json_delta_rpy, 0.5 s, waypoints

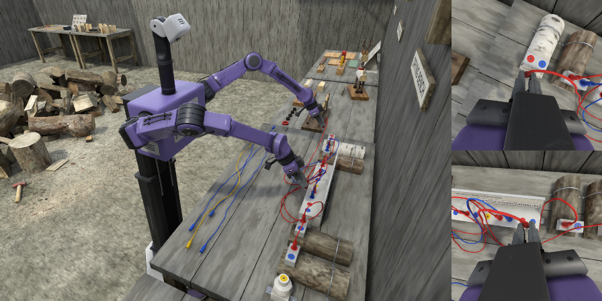R 674 3 183, 56 17 -81, 32 -95 3, 11. L 621 603 161, 52 23 -82, 31 -95 -7, 12. Base. Camera 821 -894 883, -41 74 -53, 88 47 -2

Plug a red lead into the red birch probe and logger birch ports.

{"right": {"position": {"x": 10.2, "y": 19.1, "z": -81.7}, "rotation": {"roll": 2.0, "pitch": -1.8, "yaw": -1.3}, "grip": 0.00}, "left": {"position": {"x": 36.2, "y": 11.4, "z": -27.0}, "rotation": {"roll": -3.1, "pitch": -4.6, "yaw": 4.7}, "grip": 0.01}}
